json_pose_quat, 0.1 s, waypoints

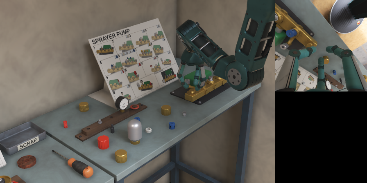R 419 -109 109, 1 -1 -100, -33 94 -1, 33, tips 0 -25 153, 22 12 153, -21 12 153. Base. Camera -405 896 707, 68 -59 -44, -67 -74 -3
{"arm": {"position": [0.419, -0.109, 0.109], "rotation": [0.002, -0.170, 0.985, -0.005], "gripper": 0.033, "thumb": [0.000, -0.025, 0.153], "index": [0.022, 0.012, 0.153], "middle": [-0.021, 0.012, 0.153]}, "base": [0.000, 0.000, 0.000]}

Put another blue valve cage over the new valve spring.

{"arm": {"position": [0.401, -0.037, 0.102], "rotation": [-0.002, -0.205, 0.979, 0.001], "index": [0.021, 0.013, 0.153], "middle": [-0.021, 0.013, 0.153]}, "base": [-0.001, 0.000, 0.000]}
